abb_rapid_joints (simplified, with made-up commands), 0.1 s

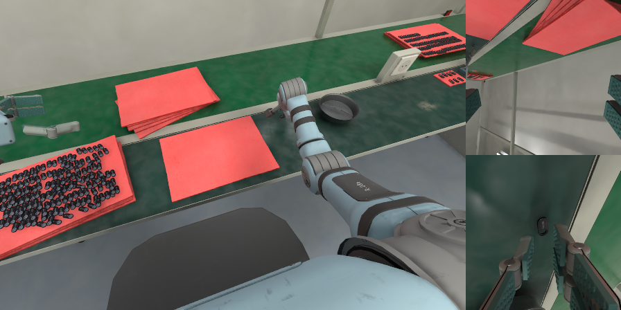R joints 40 15 64 -5 -75 79, 582 -397 42, 44 -33 -83, 90 16 41, 21. L joints 39 37 95 78 -84 -30, 529 239 270, 56 -66 -50, 75 66 -2, 120. Torso joints 283. Camera 88 -22 602, 54 -18 -82, -31 -95 0
T_ROB_R: MoveAbsJ [40.0,14.8,63.5,-5.1,-74.9,78.7], v10, fine, tool0;
T_ROB_R: g_MoveTo 20.7;
T_ROB_L: MoveAbsJ [39.3,36.7,95.0,77.8,-84.2,-30.3], v10, fine, tool0;
T_ROB_L: g_MoveTo 120.0;
Set_torso [282.9];

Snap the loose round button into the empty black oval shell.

T_ROB_R: MoveAbsJ [40.7,14.8,61.8,-5.1,-73.9,78.6], v80, fine, tool0;
T_ROB_R: g_MoveTo 0.0;
